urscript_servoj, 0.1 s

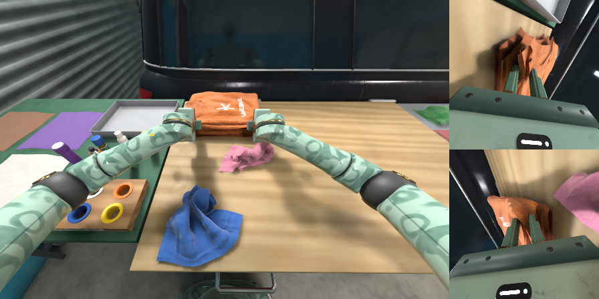R joints 68 27 -64 98 37 -88 -1, 679 -125 861, 82 0 -58, -58 1 -82, 22. L joints 67 27 -63 98 37 -87 -3, 682 128 863, 82 0 -57, 57 -1 82, 22. Torso joints 220. Base. Head 0 49. Camera 198 0 1250, 66 0 -75, 0 -100 0
servoj([1.1825, 0.4723, -1.1094, 1.7166, 0.6507, -1.5368, -0.0171]) # right
rq_move(205) # right
servoj([1.1772, 0.4760, -1.0930, 1.7123, 0.6447, -1.5187, -0.0525]) # left
rq_move(203) # left
set_torso([0.220])
set_base([0.000, 0.000, 0.0000])
set_head([0.0000, 0.8501])

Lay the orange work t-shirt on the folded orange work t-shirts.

servoj([1.1773, 0.4790, -1.1028, 1.7446, 0.6614, -1.5633, -0.0063]) # right
servoj([1.1721, 0.4818, -1.0867, 1.7400, 0.6550, -1.5464, -0.0416]) # left
rq_move(200) # left
set_base([0.000, 0.000, 0.0001])
set_head([0.0000, 0.8478])
